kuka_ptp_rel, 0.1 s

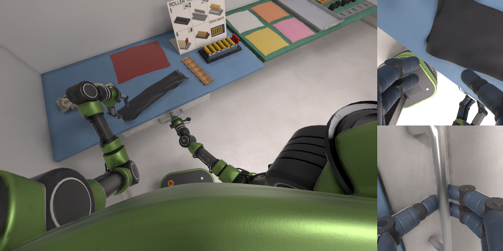R joints -37 -10 88 -118 -20 -60, 522 34 725, 70 25 -67, -63 -23 -74, 0, tips 0 -8 141, 12 10 144, -12 10 145. L joints 14 9 122 30 -101 144, 510 274 912, 0 0 -100, 82 -57 0, 49, tips 0 34 146, 12 -32 147, -12 -33 147. Torso joints 561. Base. Head -9 66. Camera 93 -8 1544, 40 -6 -91, -15 -99 0

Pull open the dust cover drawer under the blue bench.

R: PTP_REL {A1 -0.02, A2 -0.02, A3 0.02, A4 -0.05, A5 -0.03, A6 0.04}
R: GRIP(0.0)
R: SET_thumb({thumb_x 0.0, thumb_y 2.5, thumb_z -1.2})
R: SET_index({index_x 0.0, index_y -3.0, index_z -1.2})
R: SET_middle({middle_x 0.0, middle_y -2.6, middle_z -1.3})
L: PTP_REL {A1 0.01, A2 -0.03, A3 0.05, A4 0.01, A5 -0.01, A6 0.00}
L: GRIP(49.1)
